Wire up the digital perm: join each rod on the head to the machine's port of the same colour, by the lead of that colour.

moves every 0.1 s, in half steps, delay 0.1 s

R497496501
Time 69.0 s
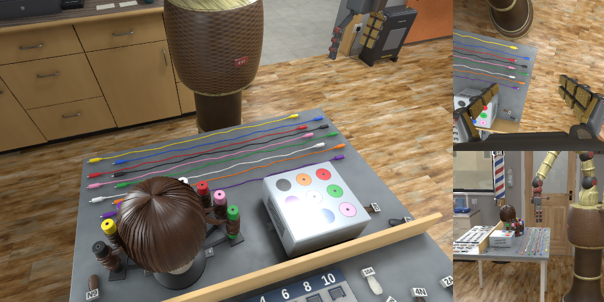C547 R585593436499600500586500552132e533442477

B501498495
B502491481
B504483463
B505476448
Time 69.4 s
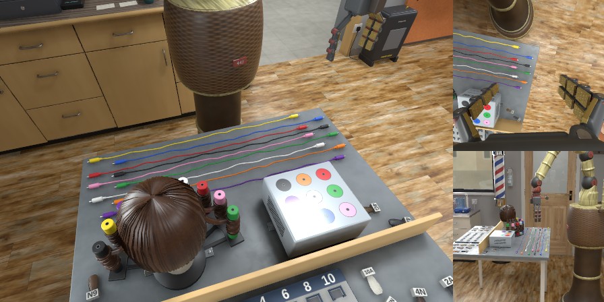C547 R582593432499600500587501549132e531442475

B506471438
B506469434
B506470437
B505475447
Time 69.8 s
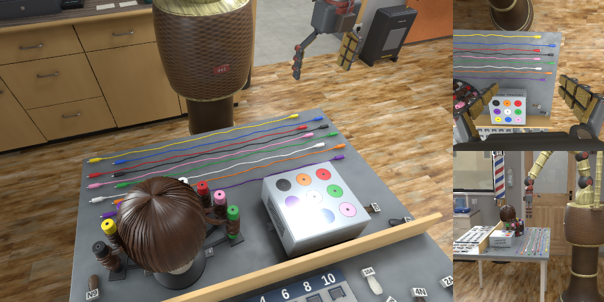C547 R553593406500600501595500532132e513442460

B504482462
B502491480
hold
hold
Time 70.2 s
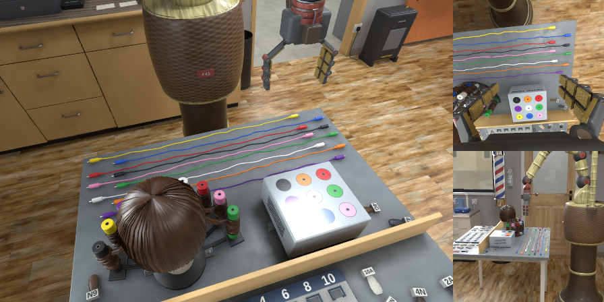C547 R537593396500600501597500523132e500442452

hold
hold
hold
hold
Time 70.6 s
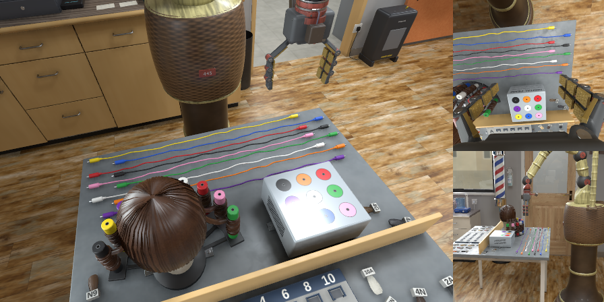C547 R539593396499600500597501523132e501442451

hold
hold
R510496517500490500500
R525494534500478500460
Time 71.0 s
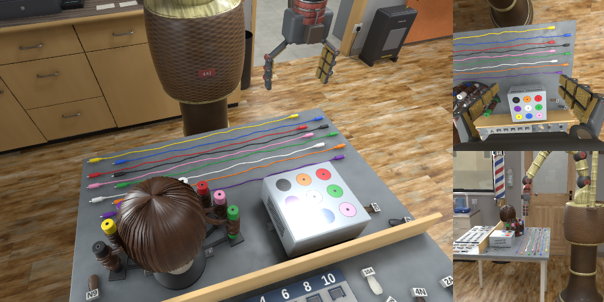C547 R538593396499600500597500524132e500442451

R545494559498454499460
R559492578499430497460
R565494589501410498500
R566496587501400498500
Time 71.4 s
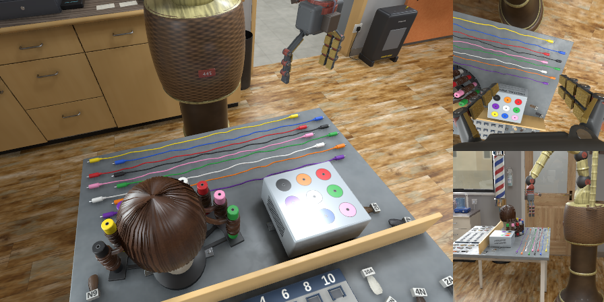C547 R549592409500600499580501559130e504440457

R565498585502396496460
R564500582502398496460
R564506582502404496460
R564514580502412496460
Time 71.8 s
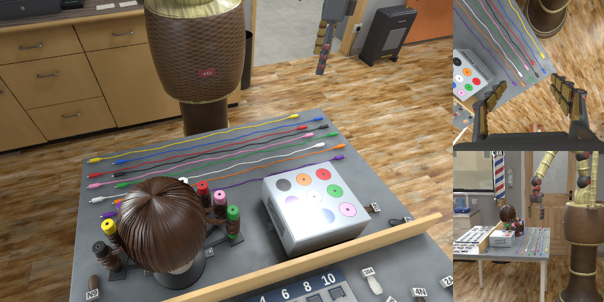C547 R563593427501600500519500598098e510440466

R556522570502430496460
R544526557501452498460
R526526537501474498460
R513524521501490498460
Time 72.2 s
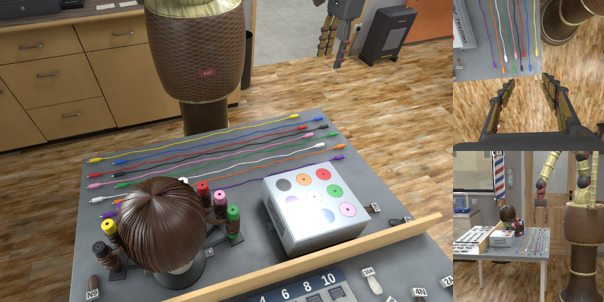C547 R575598440501600500474500597061e518443470

R505514509502498496466
R500504504
hold
R497498501
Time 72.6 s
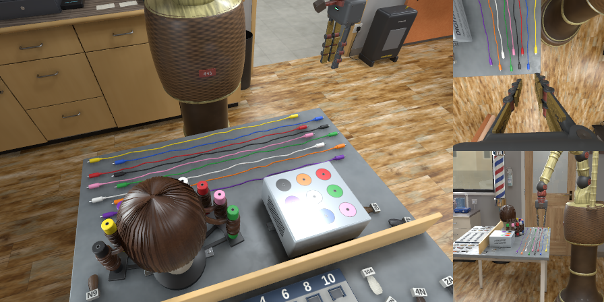C547 R576601442502600501472500596025e521445470

hold
hold
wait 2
R495494502
R494492504
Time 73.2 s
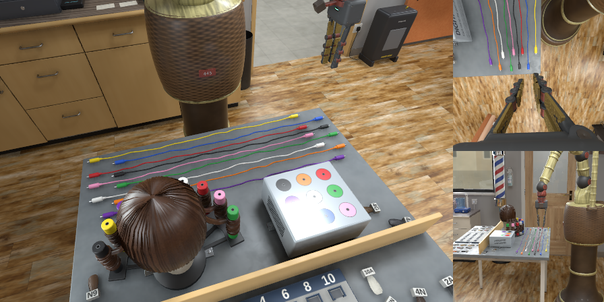C547 R576601441503600501472500596022e521445470

hold
hold
hold
R497498501
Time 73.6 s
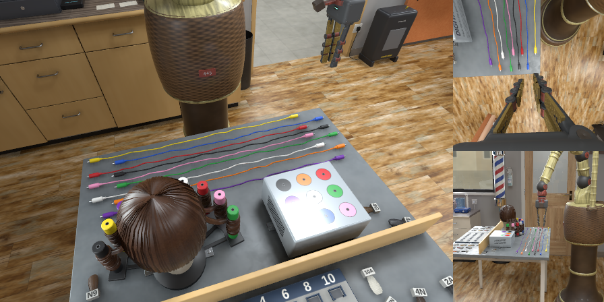C547 R576601442503600501472500596022e521445471

R497506501e508514497
R497518501e508526497
R497532501e508540497
R497542501e510548496
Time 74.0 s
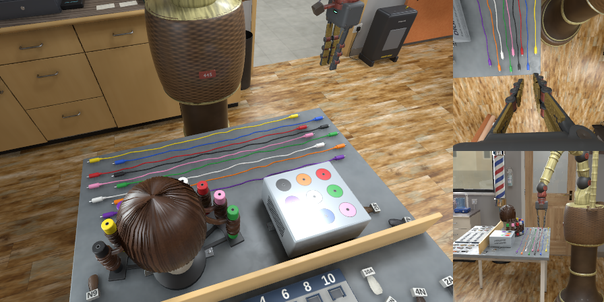C547 R576604442503600501472500596022e521447470

R497546501e510550496
R497542501e508548497
R497538501e505546498
R497536503e505544498
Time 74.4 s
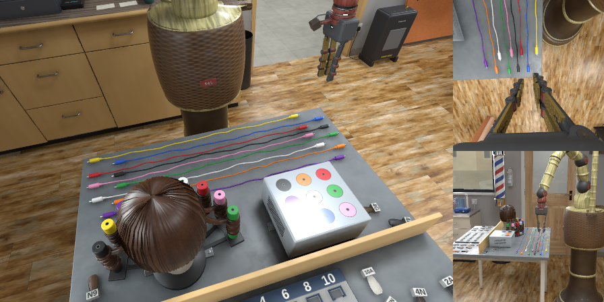C547 R576614442503600501472500596022e522456470

R497534503e507544499
R497534501e505542498
R497536501e507544499
R497536501e507544499
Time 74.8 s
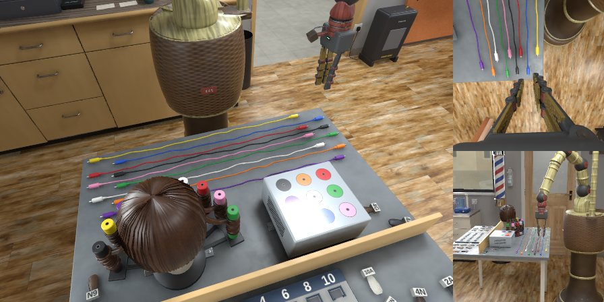C547 R576622442503600501472500596022e522464470

R497536501e507544499
R497534501e507544499
R497532503e504542500
R497532501e504542500
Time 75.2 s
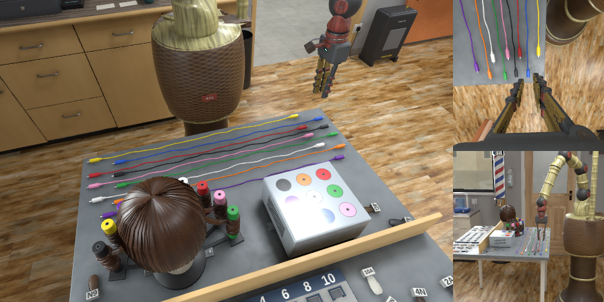C547 R576631442503600501472500596022e522473470

R497536501e507544499
R497536501e508544497
R497532501e505540498
R497522501e501534503
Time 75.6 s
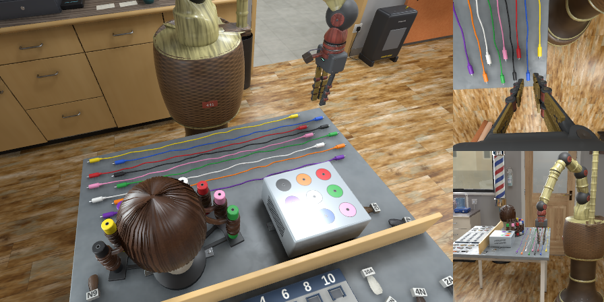C547 R576638442503600501472500596022e522481470

Re499522502
hold
hold
hold
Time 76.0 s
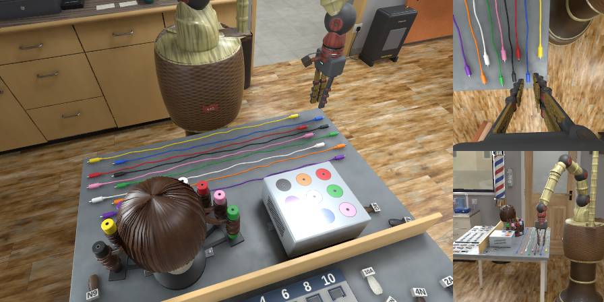C547 R576640442503600501472500596022e521485471

hold
R499514502
R499532502
R499552502
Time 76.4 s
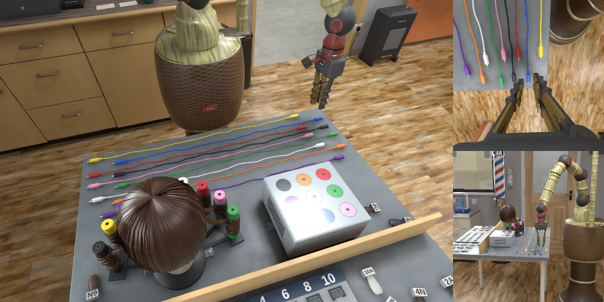C547 R576643442503600501472500596022e522485470

R499562502498498499500
R499558502
R499546502
R497528501500500500500
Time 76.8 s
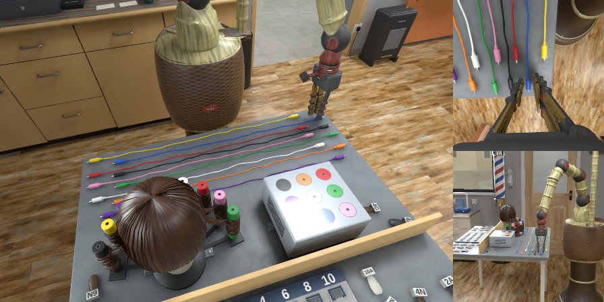C547 R576655442502600501471500596022e528493467

R497516501500500500478
R499508502
hold
R499500502
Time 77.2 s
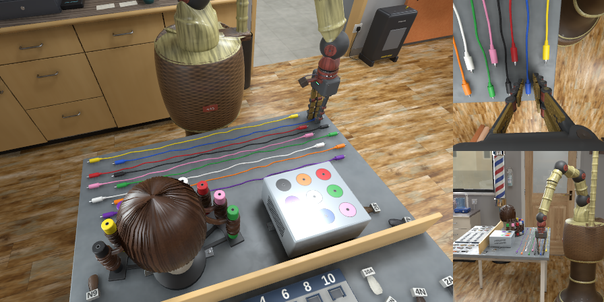C547 R576659442502600501471500596022e531497465

hold
hold
R497500501
hold
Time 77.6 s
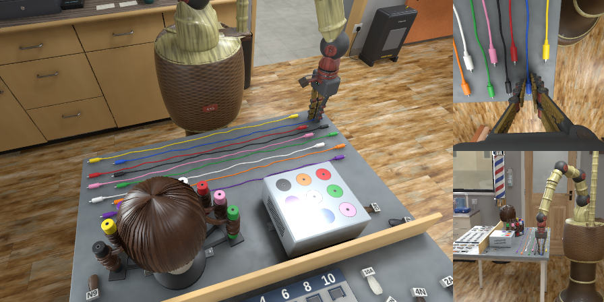C547 R577659442502600501471500596013e531497465

hold
hold
hold
R497498501
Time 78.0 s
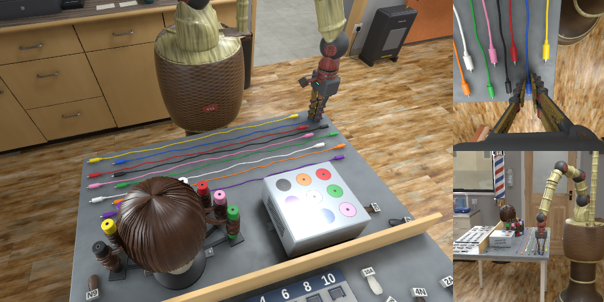C547 R577659442502600501471500596012e531497465

R496488500
R496474498
R496446488498496504500
R496422472499492508500
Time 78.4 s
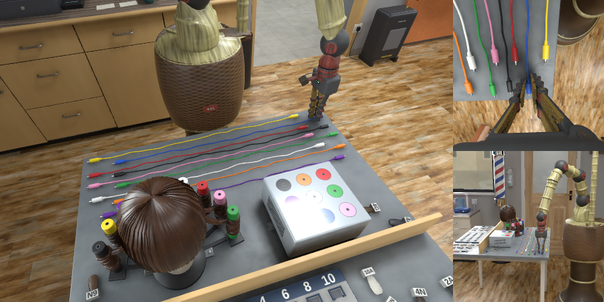C547 R576656442502600501471500596012e530495466

R492408445498484516500
R490406418494478526500
R487414393489472537500
R485426377484468545500
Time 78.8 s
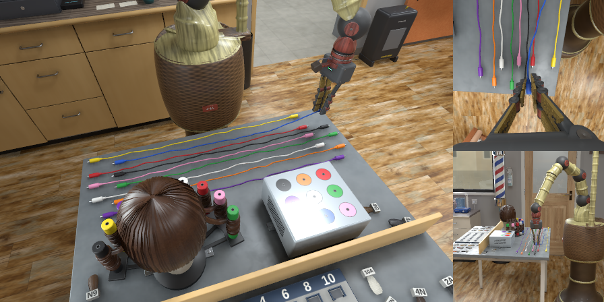C547 R575638428489599498459498591012e525488466

R485440368476466553500
R483448363468466556500
R481456362461468559500
R478462359452472560500
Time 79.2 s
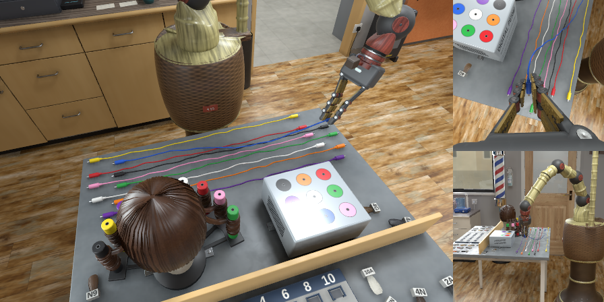C547 R571627401457587477440492580012e532494460

R476470358445476560500
R477476356442478556500
R474482358440482551500
R473490359441484545500
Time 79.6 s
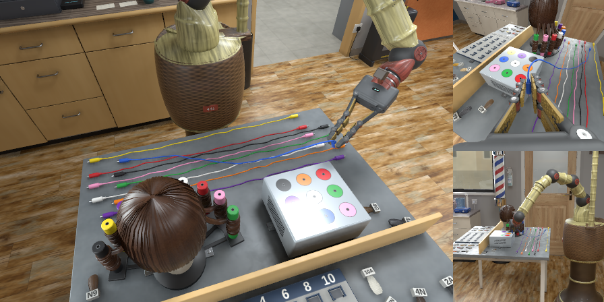C547 R567622371434550443432492573012e545512453

R470498367448488537500
R469504375456490529500
R468508394468492519500
R470514414480494511500
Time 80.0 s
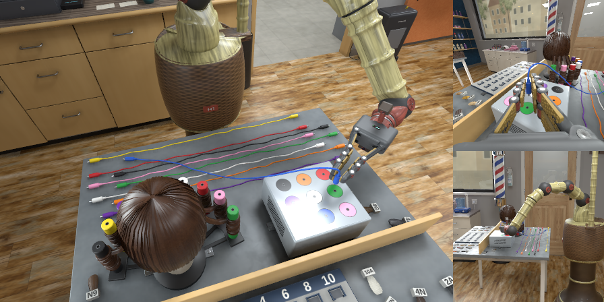C547 R561622343431511429428499570012e549536440

R477514441
R481514462497498503500
R489508480
R493506491
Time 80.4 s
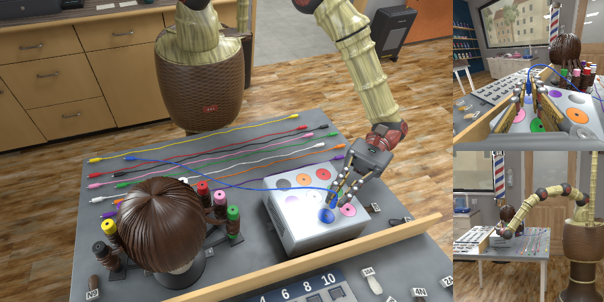C547 R556626332431504427427500569012e547547432

hold
hold
hold
R494500500
R493506497
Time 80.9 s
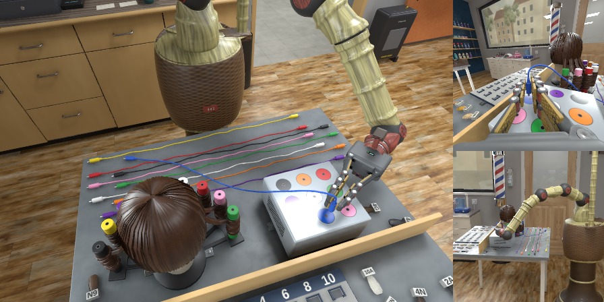C547 R556627331432504427427500568012e547549431

R491512496
R491514496
R492514499
R496514500
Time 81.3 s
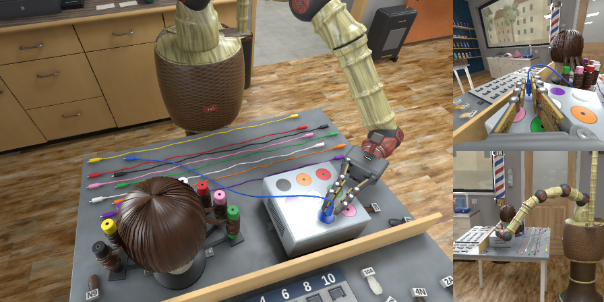C547 R555630330432504427427500568012e546551430

R497516501
R497522501501498498500
R497528501
R499530497
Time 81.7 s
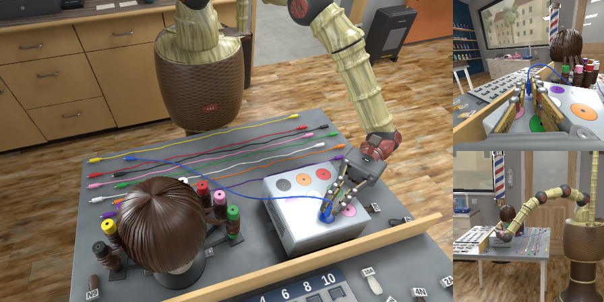C547 R555632330432503427427500568012e547554430

hold
hold
hold
R498506499
R499498502
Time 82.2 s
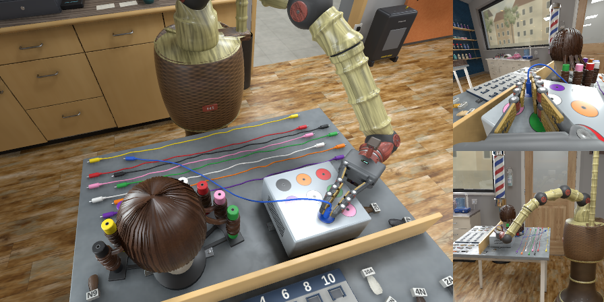C547 R555633330431502427427499569012e547557429

R499494502
hold
hold
R499494502499498497510
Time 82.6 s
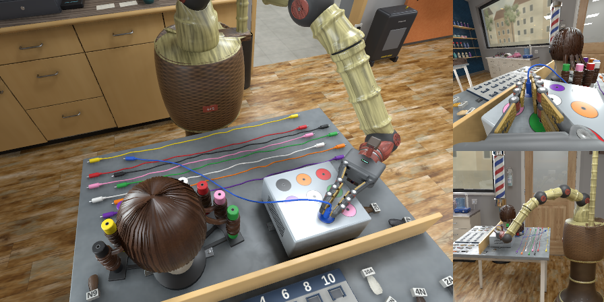C547 R555633330432504427427499568012e547554430

hold
hold
hold
hold
